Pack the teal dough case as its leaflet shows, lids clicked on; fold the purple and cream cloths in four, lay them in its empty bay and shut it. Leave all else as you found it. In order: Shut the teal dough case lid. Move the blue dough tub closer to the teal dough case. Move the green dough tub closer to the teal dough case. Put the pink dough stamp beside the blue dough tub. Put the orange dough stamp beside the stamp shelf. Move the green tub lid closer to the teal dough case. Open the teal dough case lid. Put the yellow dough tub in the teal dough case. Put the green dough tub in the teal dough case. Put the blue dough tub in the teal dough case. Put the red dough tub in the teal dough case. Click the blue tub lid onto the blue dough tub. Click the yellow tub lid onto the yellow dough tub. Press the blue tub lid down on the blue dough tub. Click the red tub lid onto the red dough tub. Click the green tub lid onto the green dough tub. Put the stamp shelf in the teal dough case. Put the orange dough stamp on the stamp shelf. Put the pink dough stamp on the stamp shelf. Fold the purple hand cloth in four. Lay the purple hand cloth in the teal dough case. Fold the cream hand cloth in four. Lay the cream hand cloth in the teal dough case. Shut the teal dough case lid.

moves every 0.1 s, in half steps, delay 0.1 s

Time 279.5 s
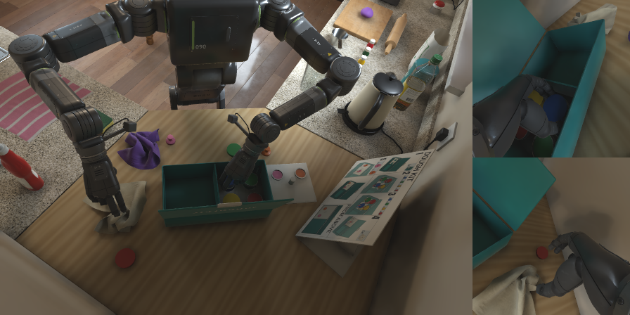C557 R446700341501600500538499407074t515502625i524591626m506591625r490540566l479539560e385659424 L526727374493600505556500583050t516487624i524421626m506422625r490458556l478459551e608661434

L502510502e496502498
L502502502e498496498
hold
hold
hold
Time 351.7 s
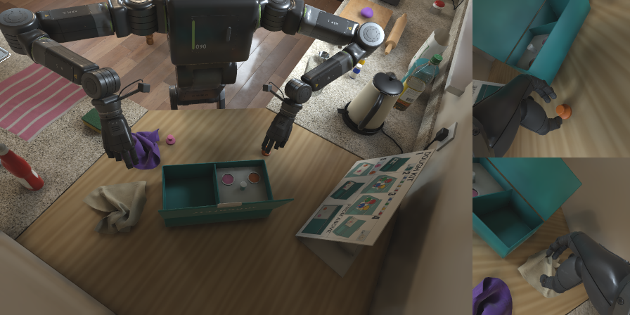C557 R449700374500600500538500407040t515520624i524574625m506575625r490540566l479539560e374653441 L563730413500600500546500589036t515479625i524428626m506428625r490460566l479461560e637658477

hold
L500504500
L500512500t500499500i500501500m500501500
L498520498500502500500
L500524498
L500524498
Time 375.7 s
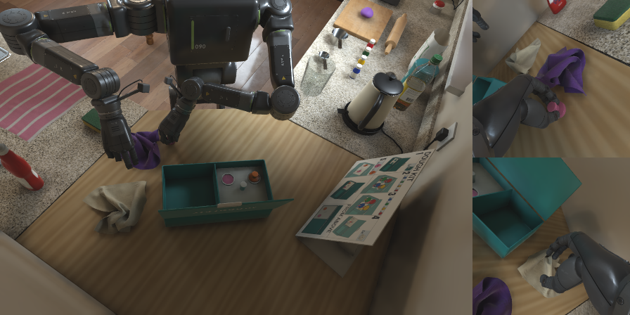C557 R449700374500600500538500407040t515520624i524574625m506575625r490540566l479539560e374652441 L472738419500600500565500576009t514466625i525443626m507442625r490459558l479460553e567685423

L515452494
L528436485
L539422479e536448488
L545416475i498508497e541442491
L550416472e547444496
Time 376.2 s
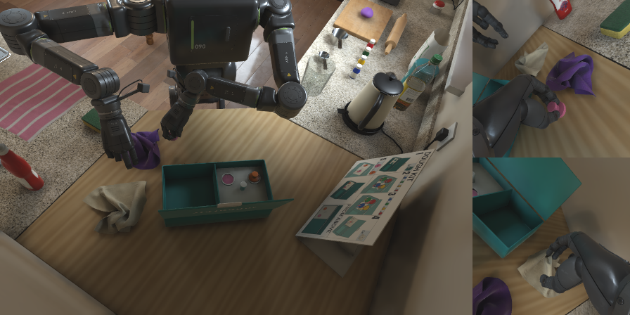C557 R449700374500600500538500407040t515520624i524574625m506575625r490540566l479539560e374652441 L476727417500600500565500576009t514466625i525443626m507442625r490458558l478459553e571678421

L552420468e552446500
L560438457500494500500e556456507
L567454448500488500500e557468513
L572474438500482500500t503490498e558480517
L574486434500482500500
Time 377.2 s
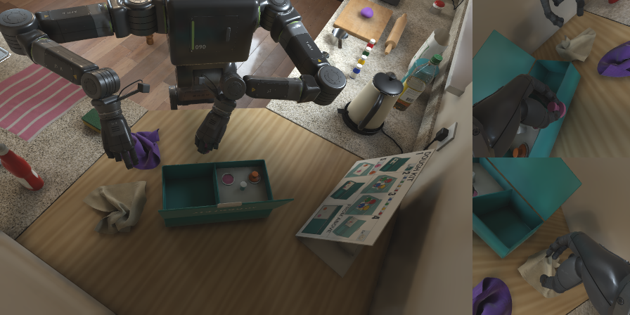C557 R449700374500600500538500407040t515520624i524574625m506575625r490540566l479539560e374653441 L506709391500600500550500586009t515467625i524443626m506442625r490458558l478459553e597665427

L572496434498482500500
L570500438498482500500
L559508449500484500500
L540516467
L520522484
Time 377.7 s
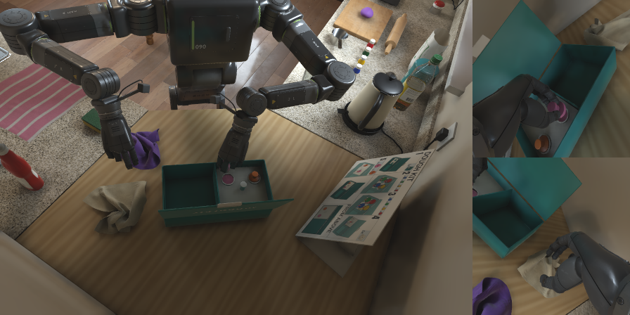C557 R449700374500600500538500407040t515520624i524574625m506575625r490540566l479539560e374652441 L522709376500600500537500593009t516467625i524443626m506443625r490458559l478460554e604664431

L508526497
L504528500498500500500
L502528500
L502528502
L502522502
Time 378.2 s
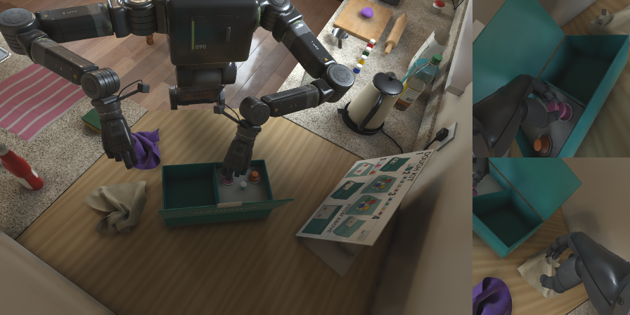C557 R449700374500600500538500407040t515520624i524574625m506575625r490540566l479539560e374652441 L524715373500600500536500593009t516467625i524443626m506443625r490458559l478460554e604668433

L504516502
L504508500
Lt501492498r500500501
hold
hold
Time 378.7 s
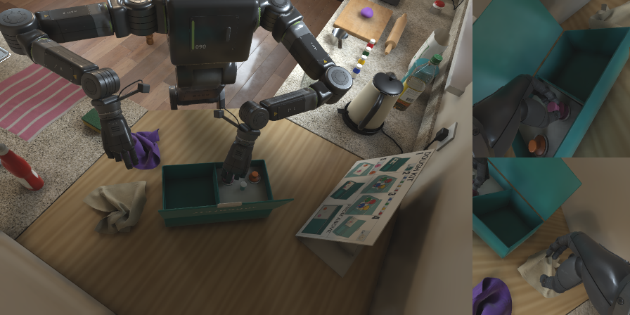C557 R449700374500600500538500407040t515520624i524574625m506575625r490540566l479539560e374652441 L524719373500600500536500593009t515467625i524443626m506442625r490458559l478460554e604670433

hold
hold
L500496504
hold
hold
hold
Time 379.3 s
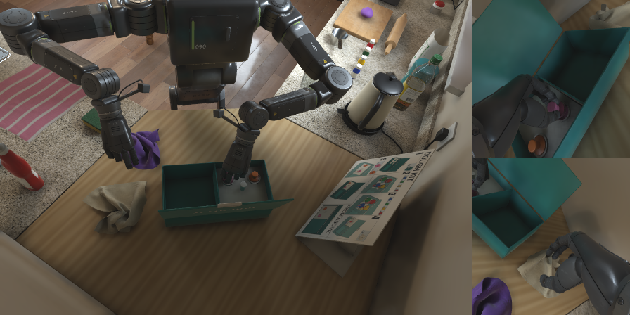C557 R449700374500600500538500407040t515520624i524574625m506575625r490540566l479539560e374652441 L524719373500600500536500593009t515467625i524443626m506442625r490458559l478460554e604670433

L502502502
L504506502
L503508504
L504506502
hold
L502500502
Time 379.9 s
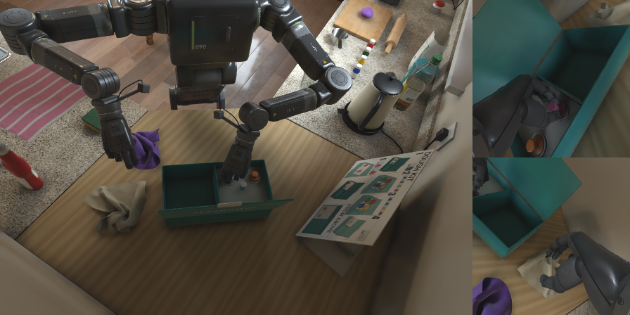C557 R449700374500600500538500407040t515520624i524574625m506575625r490540566l479539560e374652441 L524721373500600500536500593009t515467625i524443626m506442625r490458559l478460554e604671433

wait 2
L502502502
L502504502
L502506502
L502506502
L502506502
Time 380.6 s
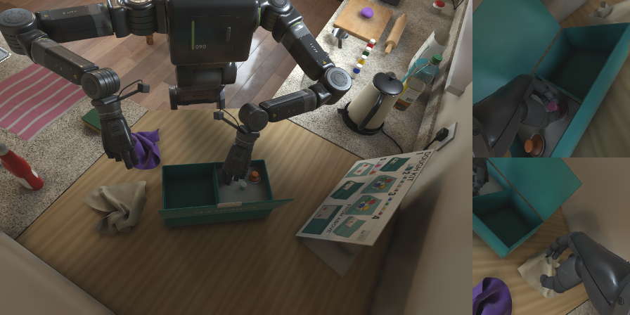C557 R449700374500600500538500407040t515520624i524574625m506575625r490540566l479539560e374652441 L524722373500600500536500593009t515467625i524443626m506442625r490458559l478460554e604672433

L502506502
L502504502
hold
hold
L502498502t500496499i499503499m500501500e500492498
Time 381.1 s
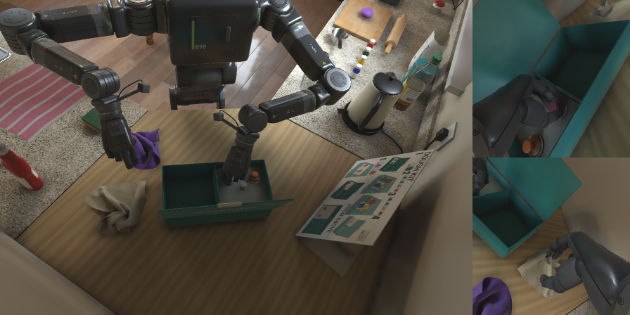C557 R449700374500600500538500407040t515520624i524574625m506575625r490540566l479539560e374652441 L524723373500600499536501593009t515467625i524443626m506443625r490458559l478460554e604672433

Lt500499500i500501500m500501500
Lt500501500i500499500m500499500
L502498502t500501500i500498500m500498500
Lt500502500i500497500m500497500
Lt500503500i500497500m500497500
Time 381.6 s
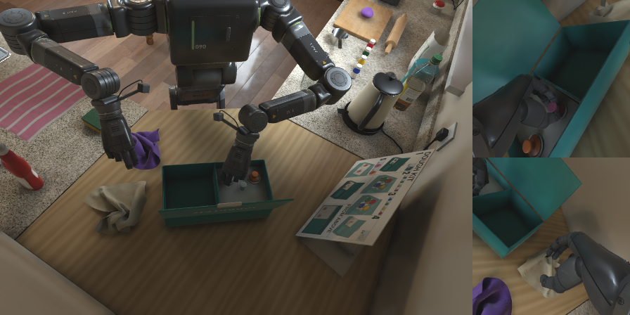C557 R449700374500600500538500407040t515520624i524574625m506575625r490540566l479539560e374652441 L524723373500600500536500593012t515469625i524441626m506441625r490458559l478460554e604671433

Lt500507499i500491499m500492500r500500502l500500502
Lt500510499i499487499m500487500r500500503l501502503
Lt500508499i499490499m500490500
Lt500504500r500500502l501501503
Li500499500r500500502
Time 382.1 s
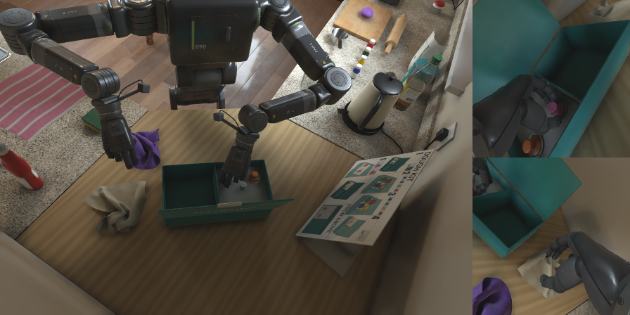C557 R449700374500600500538500407040t515520624i524574625m506575625r490540566l479539560e374652441 L524723373500600500536500593035t514478625i524429625m506429625r490458562l479461556e604671433

Lr500500502
Ll500500501
L502496502r500501501l500500501
L502492502r500501501
L502484502
L502480504r500501501
L502474504
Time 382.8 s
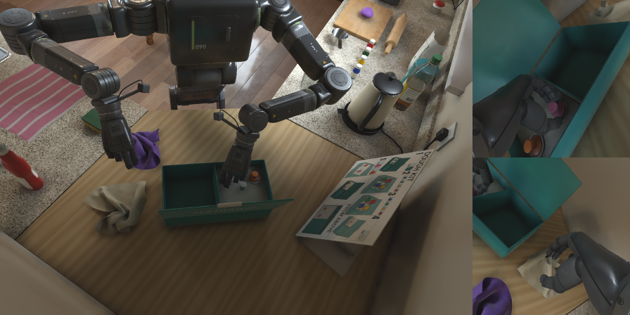C557 R449700374500600500538500407040t515520624i524574625m506575625r490540566l479539560e374652441 L524722373500600500536500593037t514479625i524428625m506428625r490459565l478461559e604671433

L502472504
L505466505
L509456507
L523448513
L542442523
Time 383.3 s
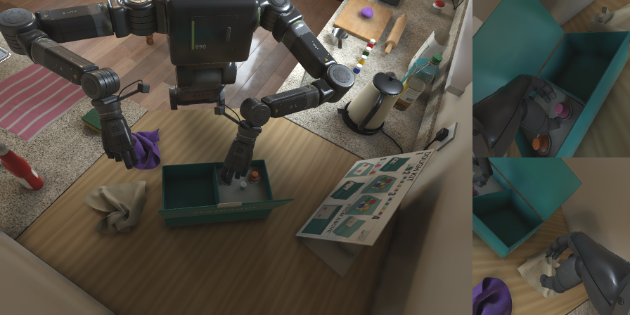C557 R449700374500600500538500407040t515520624i524574625m506575625r490540566l479539560e374652441 L525715374500600499536500593037t514479625i524428625m506428625r490460566l478461559e605668433

L559442529
L567446532e553466543
L563452530
L552462522
L534474516
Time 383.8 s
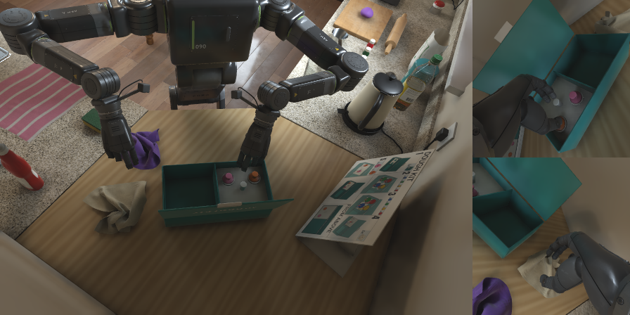C557 R449700374500600500538500407040t515520624i524574625m506575625r490540566l479539560e374652441 L537703379500600499536501593037t514479625i524428625m506428625r490460566l478461559e616660441

hold
hold
L500498502
hold
hold
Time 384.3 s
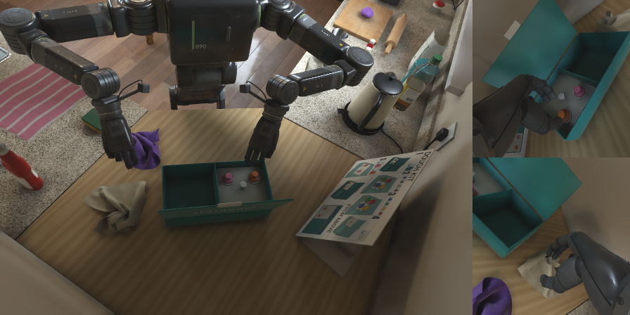C557 R449700374500600500538500407040t515520624i524574625m506575625r490540566l479539560e374652441 L541700381500600500536500593037t514479625i524428625m506428625r490460566l478461559e619659444

B491500501
B477500501
B462500500
B452500499
B448500499
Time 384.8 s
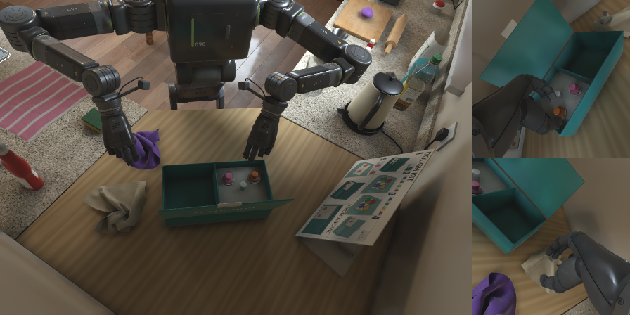C557 R448700380500600501538501407040t515520624i524574625m506575625r490540566l479539560e372652449 L540700387500600500536500593037t514479625i524428625m506428625r490460566l478461559e617659452

B451500500
B461500500
B476500500
hold
hold
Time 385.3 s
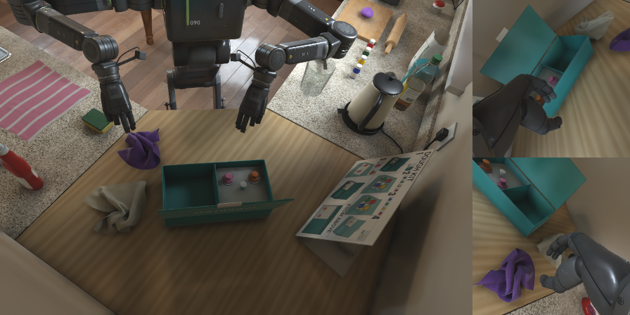C557 R442699405500600499538499407040t515520624i524574625m506575625r490540566l479539560e368652470 L535699412500600499536501593037t514479625i524428625m506428625r490460566l478461559e612659473

hold
hold
hold
hold
hold
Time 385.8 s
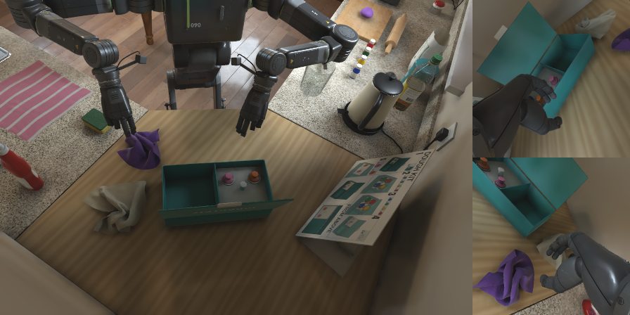C557 R443700402500600500538500407040t515520624i524574625m506575625r490540566l479539560e368652470 L535700409500600500536500593037t514479625i524428625m506428625r490460566l478461559e613659473

hold
hold
R500504500500494500500m500499500
R496508502500486500500t500501500 L502498502
R490514503500474500500t500505499i500498500m500498499
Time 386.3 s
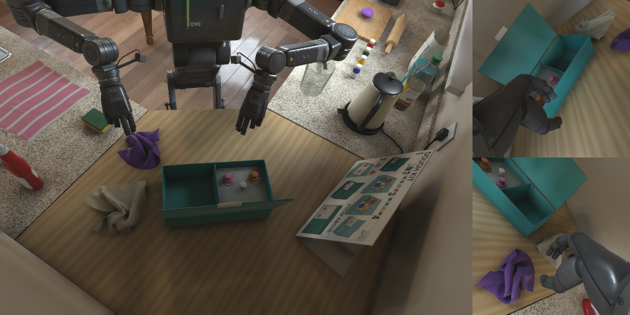C557 R443700403500600500539500408040t515520624i524574625m506574625r490540566l479539560e368652470 L535700410500600500536500593037t514479625i524428625m506428625r490460566l478461559e612659473

R488520503500466500500t500502500m500498500
R486524502500462500500t500504500m500498500
R486524502500462500500t501509498i499496499m500495499r500500498l500500498
R486524500498462500500t500502500i500499500m500499500r500500501l500499500
R486524500498462500500t500506499i500496500m500497500r500500499l500500499
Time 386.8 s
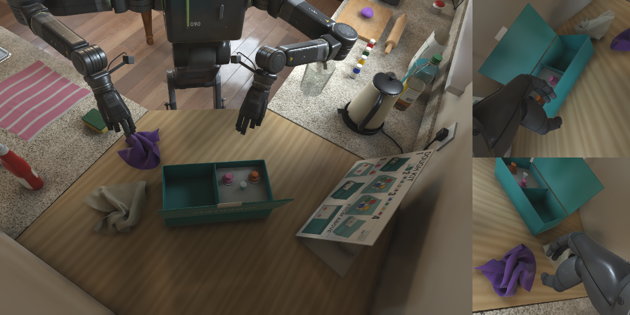C557 R440705403500600500561500421031t515525624i524572625m506571625r490540565l479539559e366654474 L535699410500600500536500593037t514479625i524428625m506428625r490460566l478461559e613659473

R486524500498460500500t499497501i500501501m500501501r500500501l500500501
R488524503500460500500i500499501m500499501
R488524501500460500500
R488524501500462502500i500499500
R486524500500462502500i500498499m500499499
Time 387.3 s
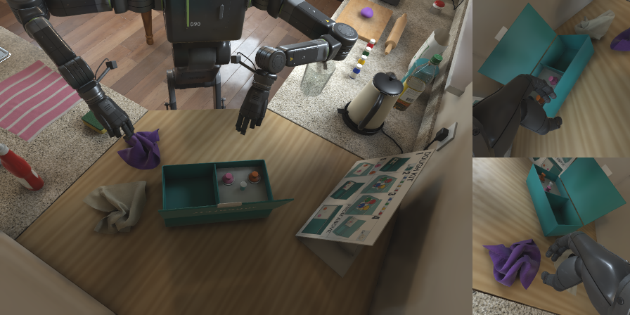C557 R436711403500600500583500444029t515525624i524570626m506569626r490540566l479539559e366655474 L535699410500600500536500593037t514479625i524428625m506428625r490460566l478461559e613659473

R488524503500460500500i500498499m500499499
R488524503500460500500t501504499i500496499m500497499
R488524501500462500500t500502500i500499500m500498500
R490526501500462502500t500503500m500499500
R492528503500464500500t501509498i500497499m500496499r500501498l500500498
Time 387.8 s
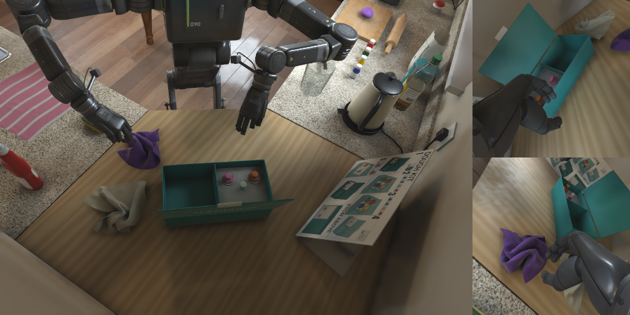C557 R432718403500600500596500472024t515527624i523566625m506567625r490540566l479539559e368656470 L535700410500600500536500593037t514479625i524428625m506428625r490460566l478461559e613659473

R496534503498476500500t500501500i500499500m500499500r500501500l501500500
R498542504t500497501i500500501m500501501r500500501l500500501e506502487
R502546504m500502501l500500501
R503546504i500501500
R505540505
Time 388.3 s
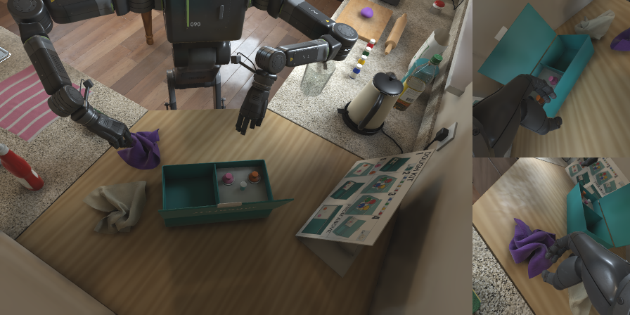C557 R431727403500600500599500488023t515528624i524566626m506566625r490540566l479539560e370657466 L535700410500600500536500593037t514479625i524428625m506428625r490460566l478461559e613659473

R505530505
R503514504
hold
hold
R502496502
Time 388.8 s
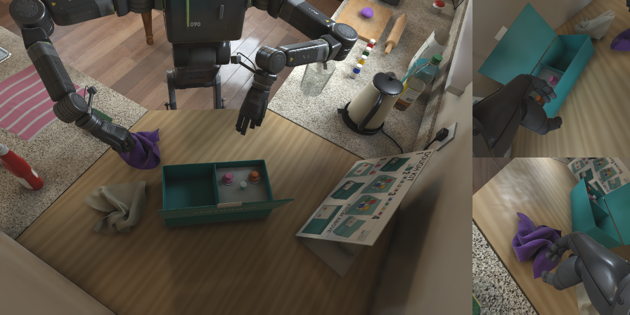C557 R432734403500600500599500488024t515527625i524566625m506566625r490540566l479539560e370659465 L535700410500600500536500593037t514479625i524428625m506428625r490460566l478461559e613659473

hold
hold
R504502502
R506508503
R508516503
R510522503
